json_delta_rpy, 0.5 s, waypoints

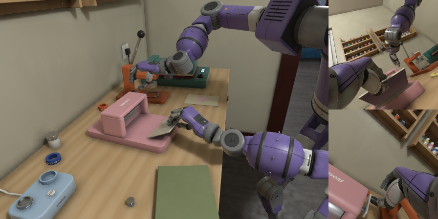R 511 -537 902, 35 -45 -82, 51 -65 57, 28, tips 15 26 124, 21 69 125, 4 70 125, -12 70 122. L 482 -279 836, 33 -80 -50, -19 46 -86, 0, tips 17 -37 123, 24 -52 126, 5 -51 124, -12 -48 121. Camera 839 311 1248, -42 -78 -47, -87 49 -4

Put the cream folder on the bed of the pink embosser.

{"right": {"position": {"x": 0.0, "y": 0.0, "z": -0.1}, "grip": 0.28, "thumb": {"thumb_x": -0.1, "thumb_y": -1.1, "thumb_z": 0.6}, "index": {"index_x": 0.1, "index_y": -0.2, "index_z": -0.1}, "middle": {"middle_x": 0.0, "middle_y": -1.7, "middle_z": 0.7}, "ring": {"ring_x": 0.0, "ring_y": -0.7, "ring_z": 0.0}}, "left": {"position": {"x": 1.1, "y": -1.1, "z": -38.3}, "rotation": {"roll": 7.2, "pitch": 2.9, "yaw": 1.5}, "thumb": {"thumb_x": -1.3, "thumb_y": -7.7, "thumb_z": -2.4}, "index": {"index_x": -2.2, "index_y": 7.5, "index_z": -2.8}, "middle": {"middle_x": 0.0, "middle_y": 0.3, "middle_z": -1.2}, "ring": {"ring_x": 0.5, "ring_y": 3.0, "ring_z": -1.7}}}
